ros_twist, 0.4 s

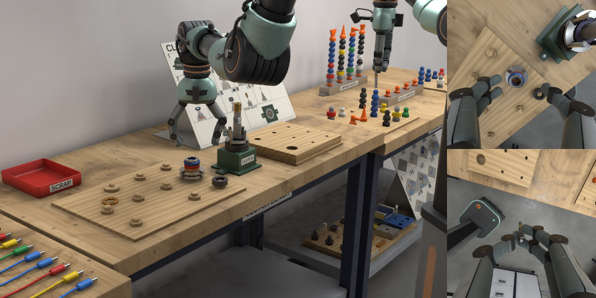R 546 -186 234, 1 -1 -100, 77 -64 1, 0, tips 0 -8 145, 12 8 147, -12 0 145. L 497 308 101, 0 0 -100, -34 -94 0, 65, tips 0 41 145, 12 -40 147, -12 -40 147. Base. Camera -861 702 567, 90 -30 -33, -32 -95 1

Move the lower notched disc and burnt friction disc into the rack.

right_twist: {linear: {x: 0.000, y: 0.000, z: 0.000}, angular: {x: 0.00, y: 0.00, z: 0.00}}
right_gripper: {position: 0.000}
right_thumb: {thumb_x: 0.000, thumb_y: 0.000, thumb_z: 0.000}
right_index: {index_x: 0.000, index_y: 0.000, index_z: 0.000}
right_middle: {middle_x: 0.000, middle_y: 0.000, middle_z: 0.000}
left_twist: {linear: {x: 0.054, y: -0.125, z: 0.181}, angular: {x: 0.00, y: 0.00, z: 0.14}}
left_gripper: {position: 0.065}
left_thumb: {thumb_x: 0.000, thumb_y: 0.000, thumb_z: 0.000}
left_index: {index_x: 0.000, index_y: 0.000, index_z: 0.000}
left_middle: {middle_x: 0.000, middle_y: 0.000, middle_z: 0.000}
cmd_vel: {linear: {x: 0.000, y: 0.000}, angular: {z: 0.000}}
